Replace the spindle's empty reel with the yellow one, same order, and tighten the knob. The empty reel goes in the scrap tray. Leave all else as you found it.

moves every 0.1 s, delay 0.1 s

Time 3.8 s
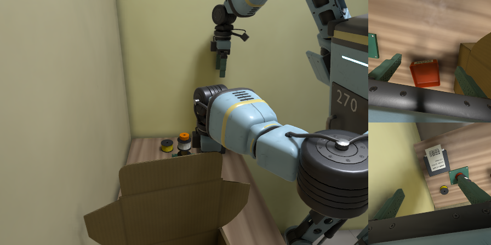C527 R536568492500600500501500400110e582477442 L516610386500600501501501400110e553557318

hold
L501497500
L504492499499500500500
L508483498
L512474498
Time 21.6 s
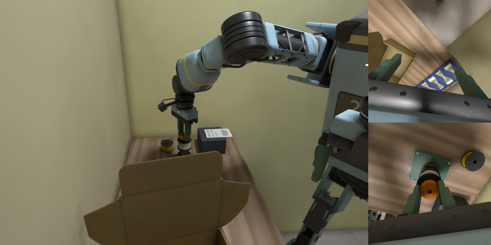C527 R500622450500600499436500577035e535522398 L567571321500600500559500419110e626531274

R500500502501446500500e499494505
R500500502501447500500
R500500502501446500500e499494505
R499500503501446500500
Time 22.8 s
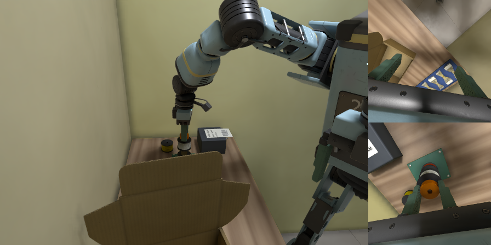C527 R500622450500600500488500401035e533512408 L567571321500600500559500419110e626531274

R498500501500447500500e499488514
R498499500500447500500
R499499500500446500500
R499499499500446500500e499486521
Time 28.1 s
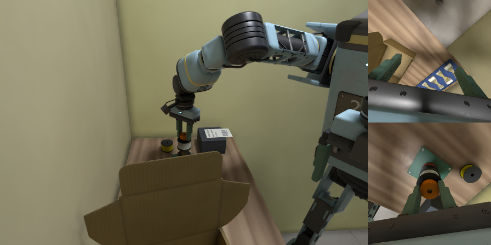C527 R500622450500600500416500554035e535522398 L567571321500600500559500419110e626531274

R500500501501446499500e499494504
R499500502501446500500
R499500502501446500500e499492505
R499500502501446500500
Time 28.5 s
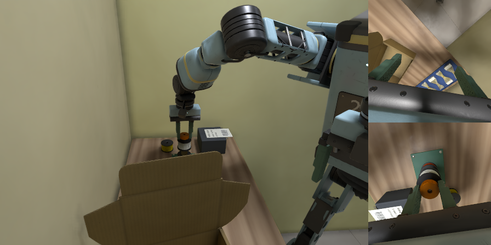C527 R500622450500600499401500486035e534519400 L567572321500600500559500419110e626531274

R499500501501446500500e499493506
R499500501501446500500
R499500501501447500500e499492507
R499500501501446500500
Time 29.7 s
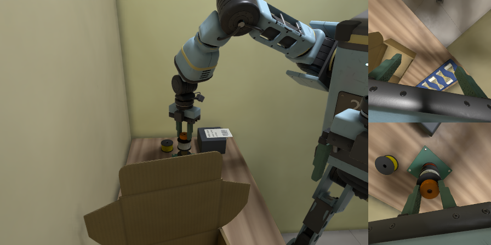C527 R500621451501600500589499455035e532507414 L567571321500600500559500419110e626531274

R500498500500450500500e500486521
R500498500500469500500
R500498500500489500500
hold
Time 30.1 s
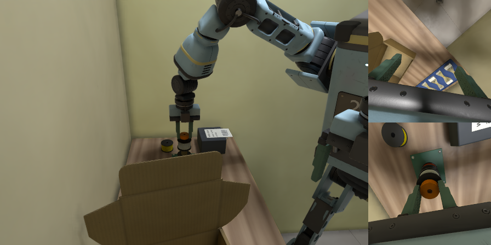C527 R500621451500600500599500511035e532503422 L567571321500600500559500419110e626531274

hold
R500500500500500500500
hold
hold
hold
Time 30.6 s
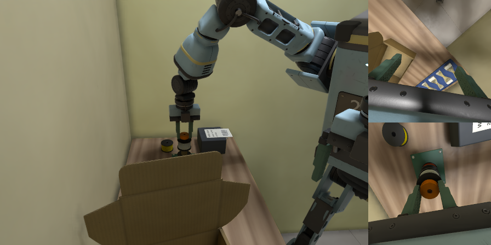C527 R500621451500600500599500512035e532503422 L567571321500600500559500419110e626531274

R500499500500503500510
R500498500500508500500
R500498500500526500500
R501499500500544500500
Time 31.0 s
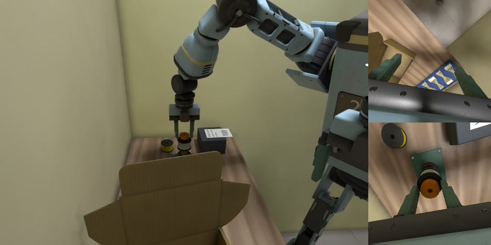C527 R500621451500600500600500501045e532503421 L567571321500600500559500419110e626531274

R500500500500552500500e501511481
R500500500500553501500
R500501500500553501500
R500500500500554500500e502512484
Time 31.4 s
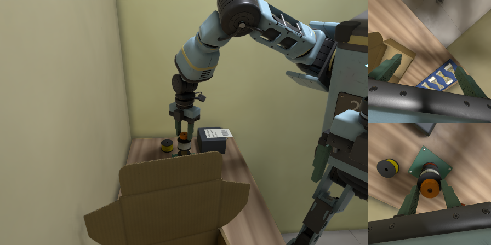C527 R500621451500600500572500431045e533507413 L567572321500600500559500419110e626532274

R499500500500554500500
R499500500500553500500e501511488
R501502500500554500500
R500500500500554500500e502508490
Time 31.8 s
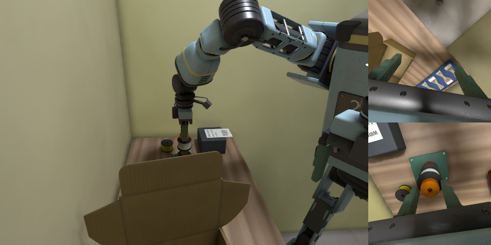C527 R500621451500600500500500400045e533512407 L567572321500600500559500419110e626531274

R500499500500554500500
R500500500500553500500
R500502500500553500500e501509493
R499500500500554501500
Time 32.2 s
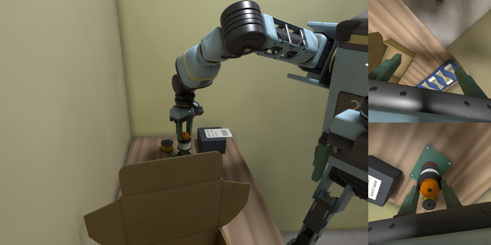C527 R500621451501600500428501431045e534517402 L567572321500600500559500419110e626531274

R500500500500554501500e501506495
R501501500500554500500
R500500500500554500500e501506496
R499500500500553501500
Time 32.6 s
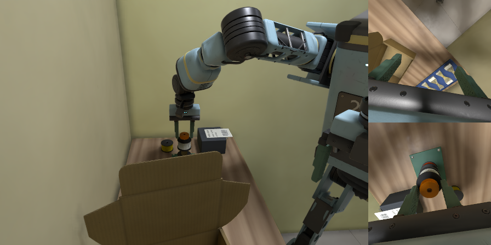C527 R500621451500600500400500505045e535520399 L567572321500600500559500419110e626532274

R500500500500553501500
R501501500500554500500e500505497
R500500500500554500500
R499500500500554501500
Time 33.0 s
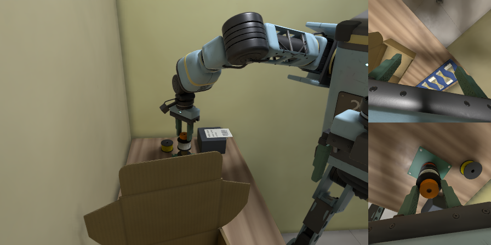C527 R500621451500600500434500575045e535523398 L567572321500600500559500419110e626531274

R500500500500554501500e501504498
R500500500500554500500
R500500500500554500500
R500501500500550500460e500504498
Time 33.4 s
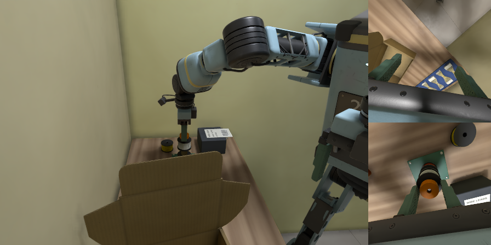C527 R500621451500600500510500600045e536525396 L567571321500600500559500419110e626531274

R500500500500529500460
R500500500500504500460
R500500500500476500490
R500500500500456500490e499496503
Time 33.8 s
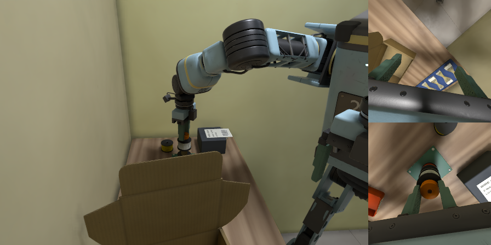C527 R500621451500600500542500591035e536526396 L567571321500600500559500419110e626531274

R500500500500448500490
R500500501500446500500
R500500501500446500500e499495504
R500500501500446500500
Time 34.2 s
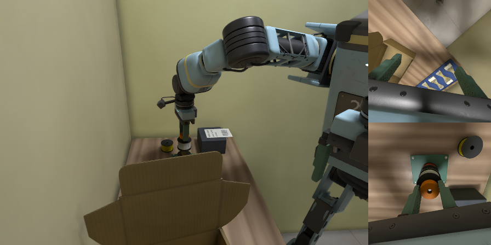C527 R500621450500600500462500592035e535525396 L567571321500600500559500419110e626531274

R500500501500446500500e498494505
R500500502501446499500
R500500502501446499500e498494505
R500500502500446500500
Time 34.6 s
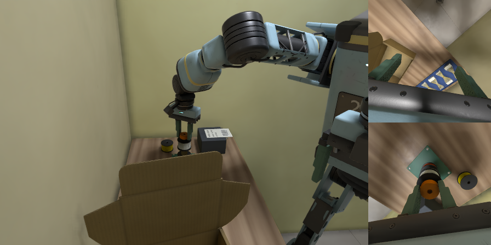C527 R500621450500600500407500536035e535522398 L567572321500600500559500419110e626532274

R500500502500447500500
R499500502501446499500e499494505
R499500502501446500500
R499500502501446500500
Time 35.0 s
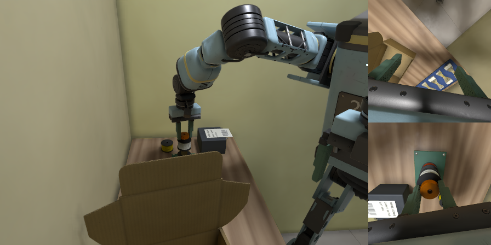C527 R500621450500600499410499457035e534519400 L567571321500600500559500419110e626531274

R499500502501446500500e498493507
R499500502501446500500
R498500502501447500500e498491509
R498500501501446500500
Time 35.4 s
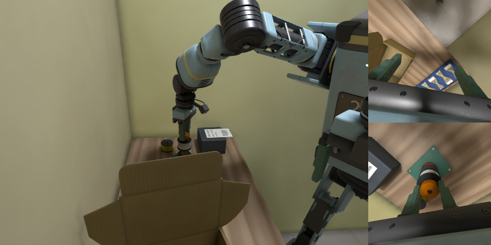C527 R500621450500600499459499409035e534516403 L567572321500600500559500419110e626532274

R498500501501446500500e499490510
R498500501501446500500
R498499501501446500500
R499499500501446500500e499488513
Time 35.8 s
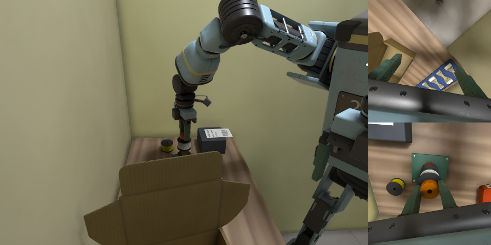C527 R500621451500600499547499412035e533511408 L567571321500600500559500419110e626531274

R499499500501446500500
R499498500500446500500
R499498500500446500500e500486518
R500498499500450500500
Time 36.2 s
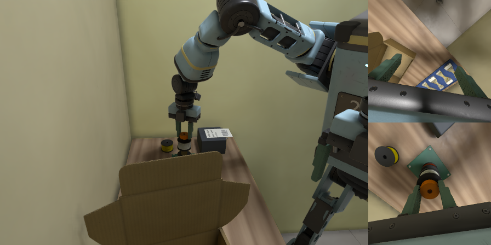C527 R500621451501600500593499464035e533507414 L567571321500600500559500419110e626532274

R500498499500469500500
R500498499500489500500
hold
hold
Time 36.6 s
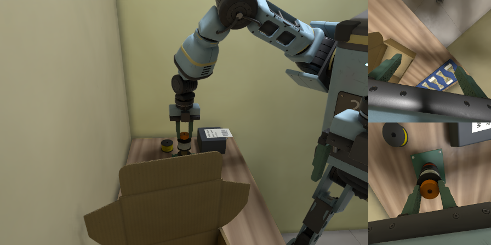C527 R500621451500600500599500511035e532503419 L567571321500600500559500419110e626531274

R500500500500500500500
hold
hold
hold
R500499499500502500510
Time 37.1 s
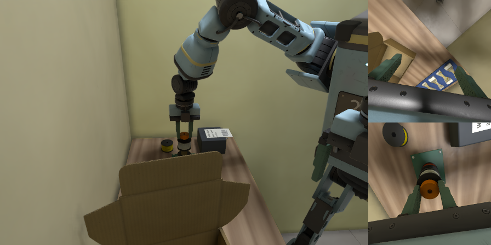C527 R500621451500600500599500511035e532504420 L567571321500600500559500419110e626531274

R500498499500508500500
R500498500500526500500
R501500500500544500500
R500500500500552501500e502510482
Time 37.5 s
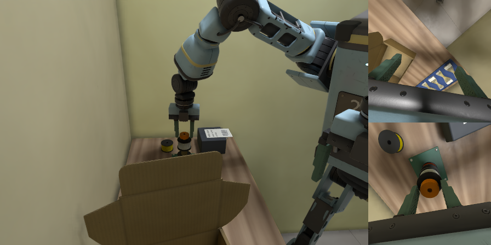C527 R500620451500600500599500484045e533504417 L567571321500600500559500419110e626531274

R500500500500553501500
R500500500500554500500e501512485
R500501500500554500500
R499500500500553500500e501511488
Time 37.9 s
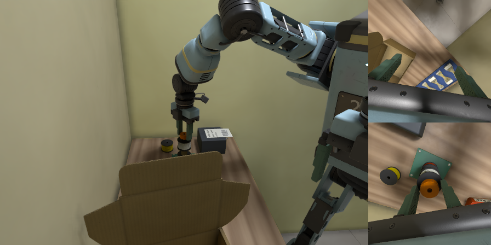C527 R500621451500600500557500418045e533509409 L567572321500600500559500419110e626531274

R499499500500553500500
R500500501500554500500e502510490
R500501500500554500500
R499500500500553501500e501508493
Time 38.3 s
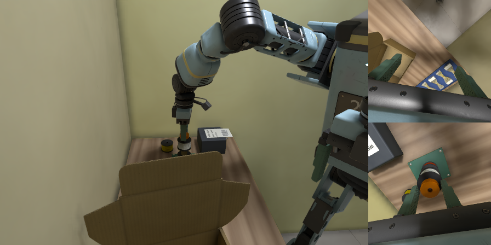C527 R500620451500600500480500402045e534515404 L567571321500600500559500419110e626531274

R501502500500554500500
R500500500500554500500e501507494
R499499500500554501500
R500500501500554501500
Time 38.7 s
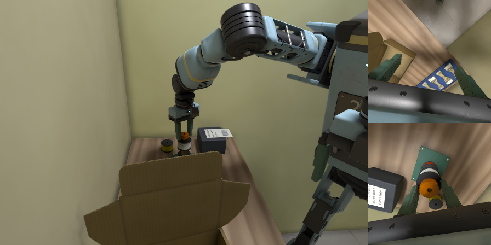C527 R500621450500600500415500447045e534518401 L567571321500600500559500419110e626531274

R501501500500554500500e501506496
R500501499500554500500
R499500500500553501500
R500500500500553500500e500505497
